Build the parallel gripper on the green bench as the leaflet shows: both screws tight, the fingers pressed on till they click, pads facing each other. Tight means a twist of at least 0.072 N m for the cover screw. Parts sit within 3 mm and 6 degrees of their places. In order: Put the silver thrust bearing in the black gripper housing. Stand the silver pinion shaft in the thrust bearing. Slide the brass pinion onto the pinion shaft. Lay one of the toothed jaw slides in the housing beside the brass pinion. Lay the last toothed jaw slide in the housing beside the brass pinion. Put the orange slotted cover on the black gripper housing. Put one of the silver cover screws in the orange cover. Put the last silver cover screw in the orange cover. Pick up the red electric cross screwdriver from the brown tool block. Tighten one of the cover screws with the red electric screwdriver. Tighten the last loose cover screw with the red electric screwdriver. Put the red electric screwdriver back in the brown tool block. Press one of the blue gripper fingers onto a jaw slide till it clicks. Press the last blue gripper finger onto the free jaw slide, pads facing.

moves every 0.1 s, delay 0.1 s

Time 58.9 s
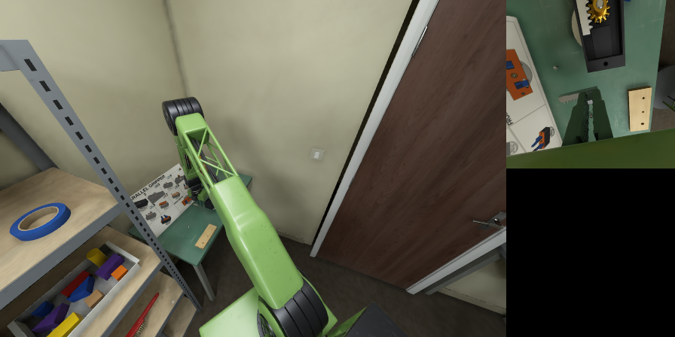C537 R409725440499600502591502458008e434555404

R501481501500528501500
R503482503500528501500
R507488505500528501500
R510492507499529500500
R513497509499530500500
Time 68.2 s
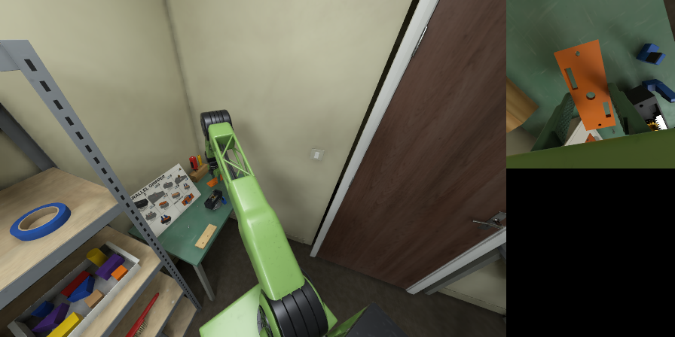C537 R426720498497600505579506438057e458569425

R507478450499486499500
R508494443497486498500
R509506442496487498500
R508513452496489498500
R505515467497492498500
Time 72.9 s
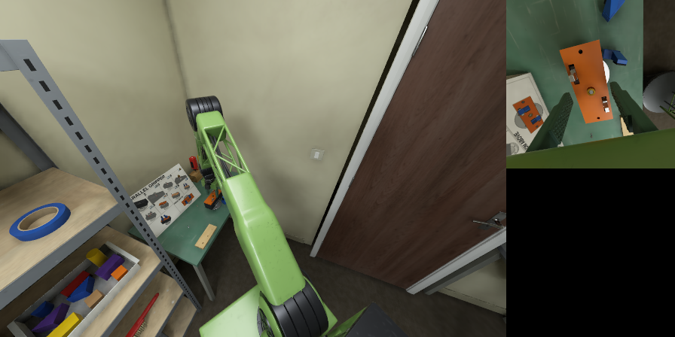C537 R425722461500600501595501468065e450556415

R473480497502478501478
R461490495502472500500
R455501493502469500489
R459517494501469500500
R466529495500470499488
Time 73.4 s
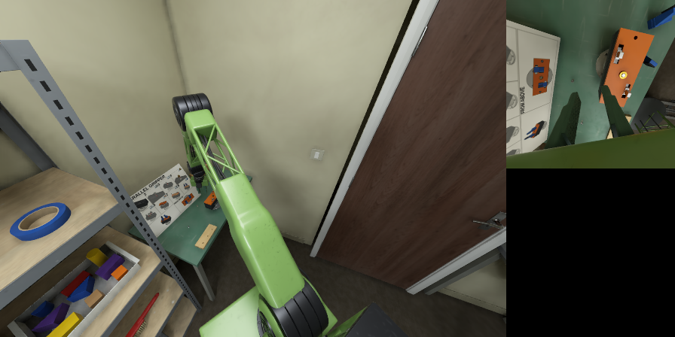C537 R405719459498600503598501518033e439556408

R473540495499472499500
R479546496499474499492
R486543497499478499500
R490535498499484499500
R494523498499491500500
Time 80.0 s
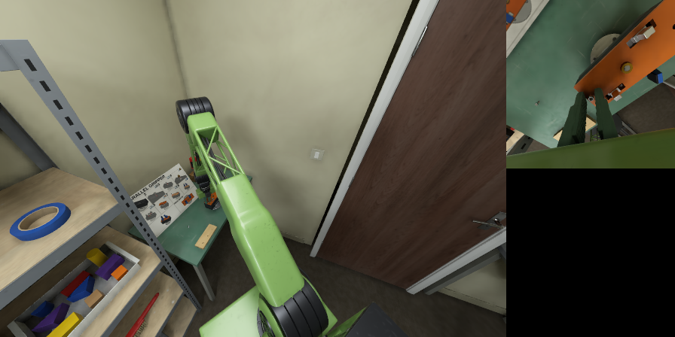C537 R419729447498600498579503561015e442558412

hold
hold
R500497500500500500503
R499492500
R497487496
R493486491
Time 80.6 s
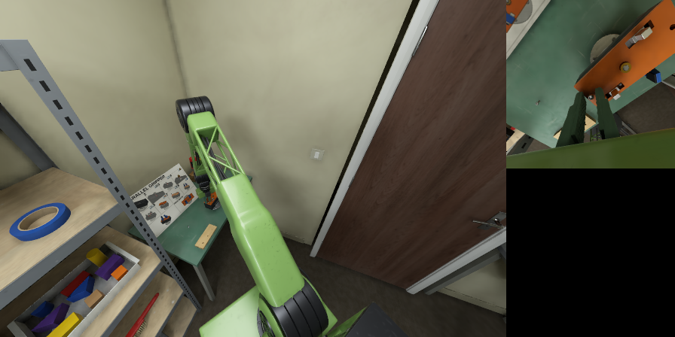C537 R419727446498600498579503561018e443555410

R483492480
R474501469
R466511459501500499500
R462519455
R462526455500500499500
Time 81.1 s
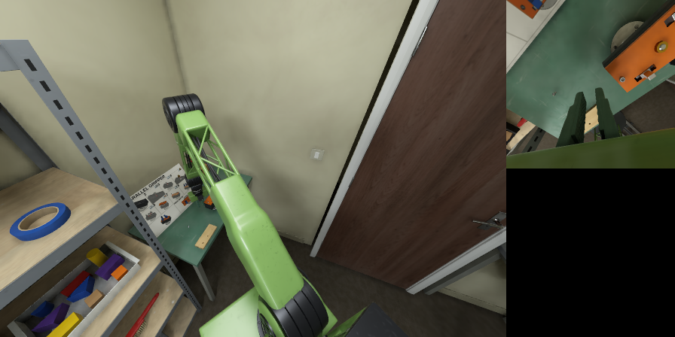C537 R406727431499600499579501561018e428555400

R466530460500500499500
R474531468
R481529477
R490521487
R495512495
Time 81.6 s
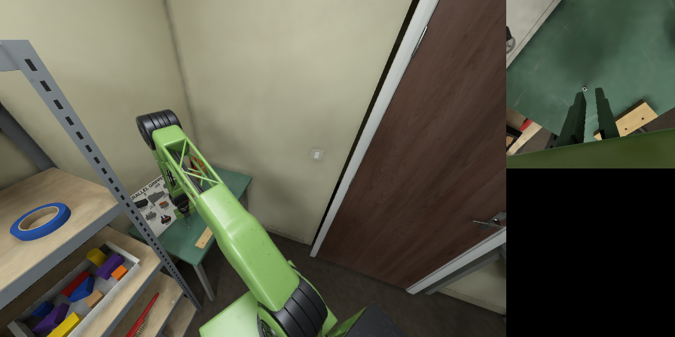C537 R392742413500600500579500561018e411568393

R499504499
hold
R500500500
hold
hold
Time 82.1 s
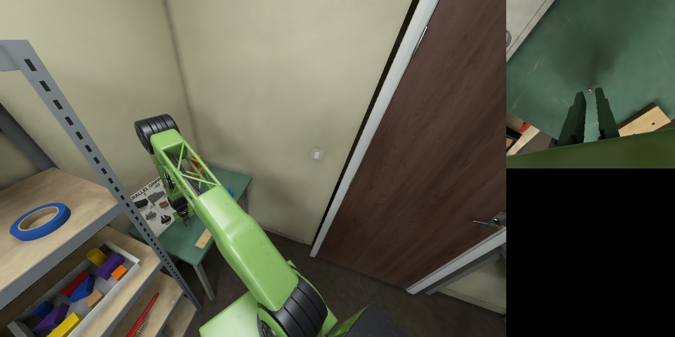C537 R391744413500600499579501561018e411569393

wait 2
R500503500
R500506500
R500510499
R500513499
R500512499
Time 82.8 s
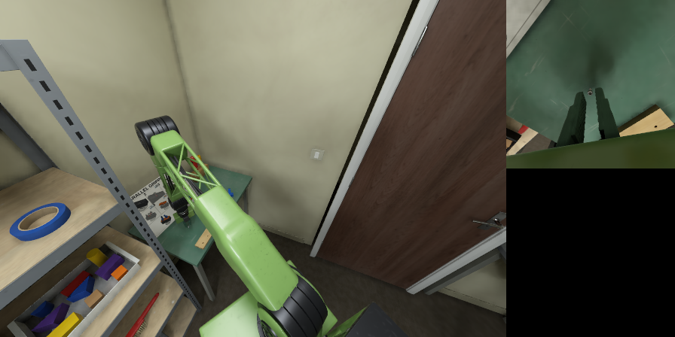C537 R391747413500600499579501561018e410572394

R500509499
hold
R500501500
R500500500501500500482
R500500500
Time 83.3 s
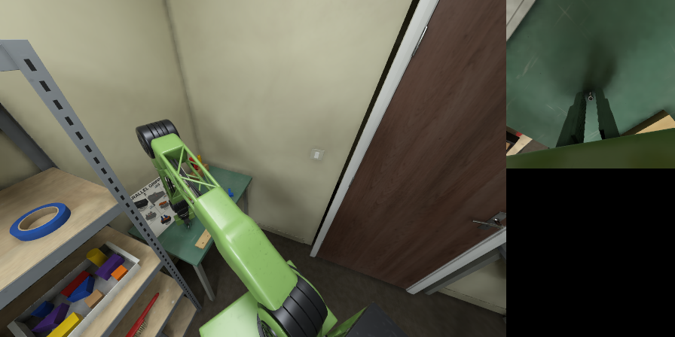C537 R391751412500600500579500561017e409575395

hold
hold
hold
hold
R500496500
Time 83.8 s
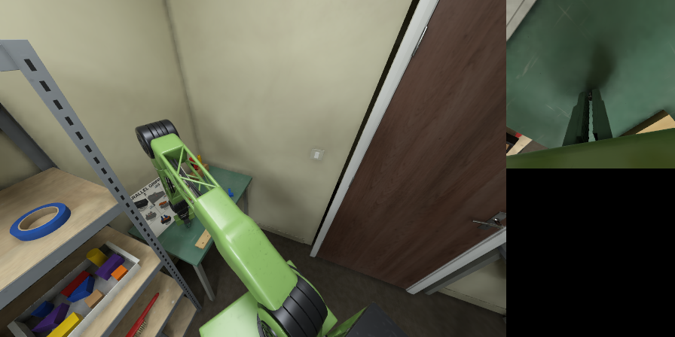C537 R391751412500600500579500561008e409574394

R500492501
R503484505
R507478511499501500500
R514473521499503500500
R520470532500505500500
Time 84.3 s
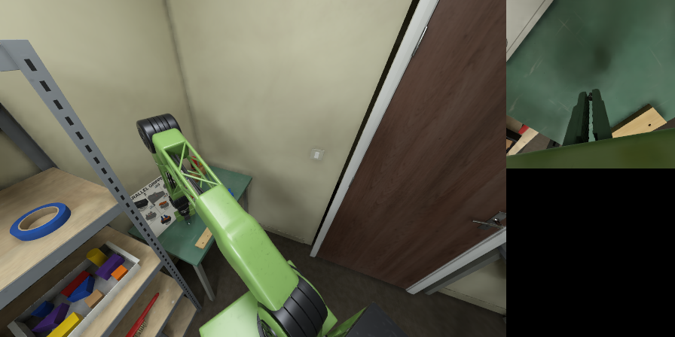C537 R394741418500600500580500560008e415566396

R526469540500506500500
R529468545501506500500
R530469547501506500500
R529468547501506500500
R529469547501506501500
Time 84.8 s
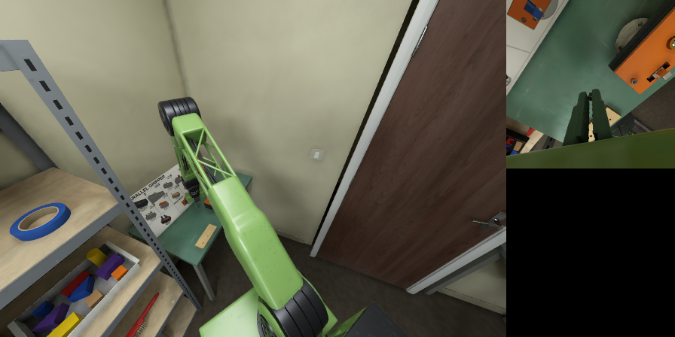C537 R409724441499600501587500550008e435554404

R529471548502505501500
R530479547501505500500
R529491546500505500500
R528506544500505499500
R526518540499504499500
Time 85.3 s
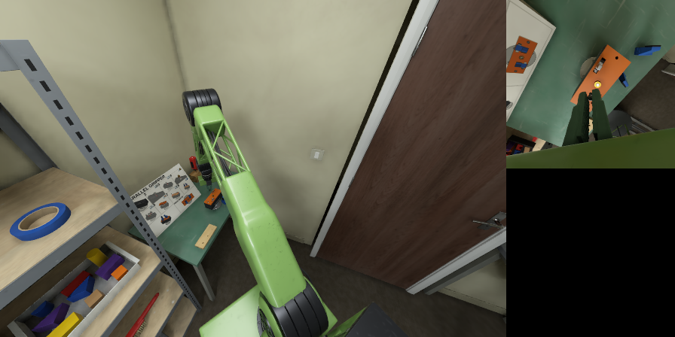C537 R425716466499600502591501541008e452553414

R521524531499503499500
R515522522500502499500
R507514511
R502507505500501500500
R501503501
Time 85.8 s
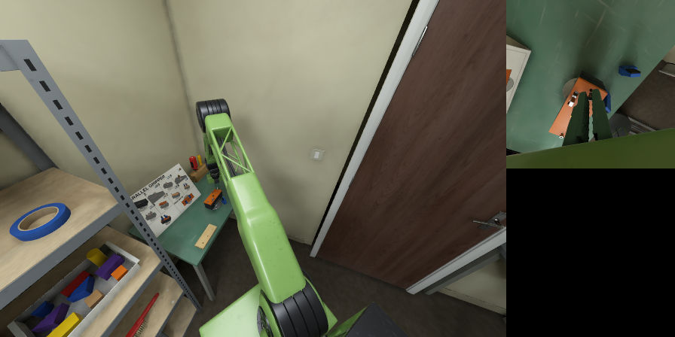C537 R432725477500600500592500538008e457563422

hold
R500500499
hold
hold
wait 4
R500502500
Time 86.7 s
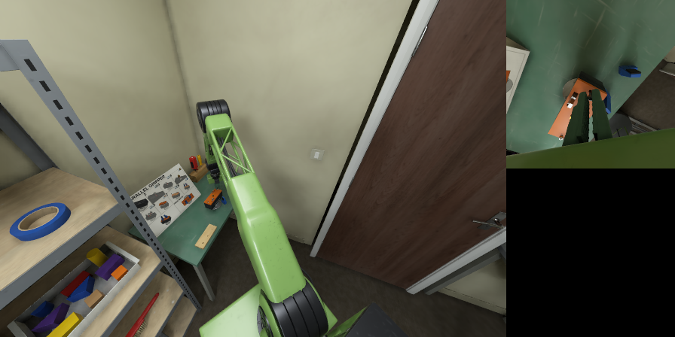C537 R432725477500600500593500538008e457563422

R500503500
R499505500
R499505500
R500506500
R500505500
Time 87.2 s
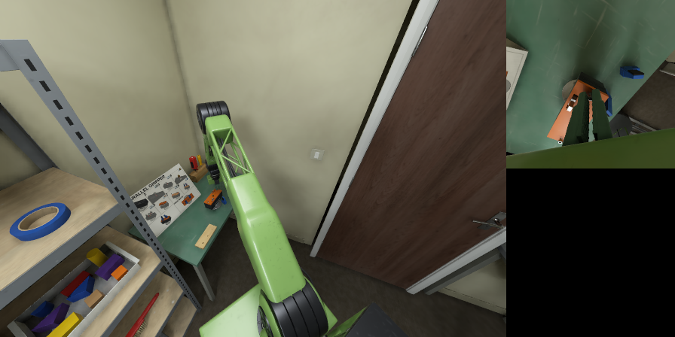C537 R432728477500600500593500538008e457565423

R500504500
R500503500
hold
hold
R500501500500500500514
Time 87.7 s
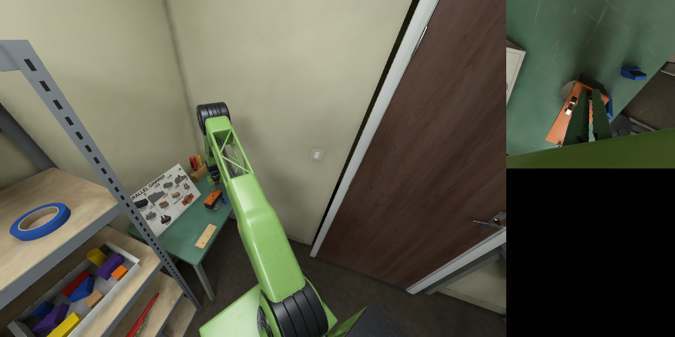C537 R432729477500600500593500538008e456566423

R500501500500500500507
hold
hold
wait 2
R500497500
R500492501
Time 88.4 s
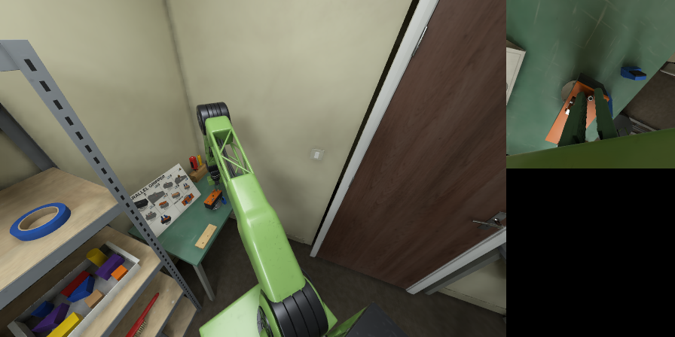C537 R432729476500600500593500538015e456566423

R497484503501498501500
R493478508501497501507
R485475518502494503500
R476475528503490506515
R468476538504486508500
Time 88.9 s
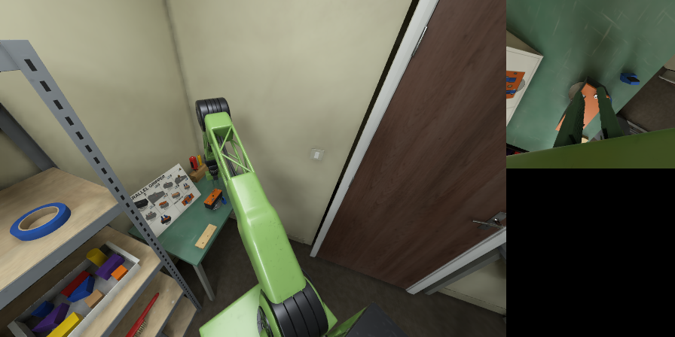C537 R425717484495600503588503547029e457560421

R462476545505484509509
R459477547506483510500
R459478548508482511510
R459477548509482511500
R458476549510482511510
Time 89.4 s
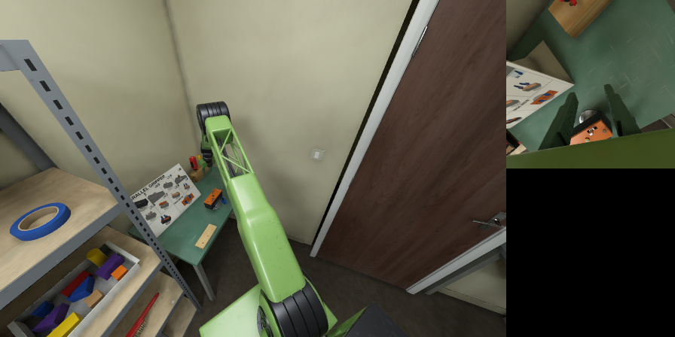C537 R404704509475596510568510573047e456567424

R458477549512482512500
R460477547513482512507
R465482541512484510500
R471488534511487509500
R481496522508492506500
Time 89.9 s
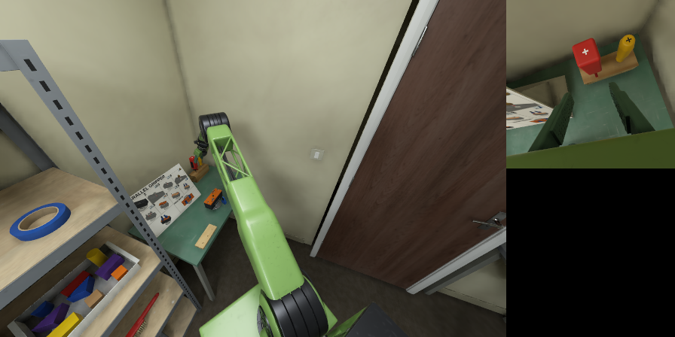C537 R384694532454587517540503591061e455581429

R490499512505496504500
hold
R499501502
hold
hold
